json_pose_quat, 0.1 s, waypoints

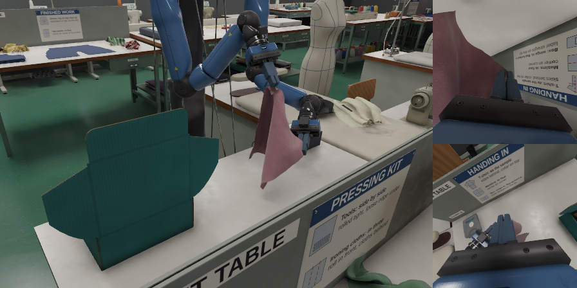R 471 -47 430, 72 -9 -68, -23 -97 -12, 2. L 549 42 199, 54 -73 -42, 84 49 22, 6. Base. Camera 1165 -781 724, -71 53 -46, 59 81 3
{"right": {"position": [0.471, -0.047, 0.430], "rotation": [0.009, -0.909, 0.130, -0.397], "gripper": 0.002}, "left": {"position": [0.549, 0.042, 0.199], "rotation": [0.507, 0.469, 0.699, -0.185], "gripper": 0.006}, "base": [0.000, 0.000, 0.000]}

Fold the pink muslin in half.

{"right": {"position": [0.471, -0.059, 0.426], "rotation": [0.011, -0.906, 0.125, -0.403], "gripper": 0.005}, "left": {"position": [0.562, 0.062, 0.218], "rotation": [0.472, 0.540, 0.680, -0.151], "gripper": 0.005}}
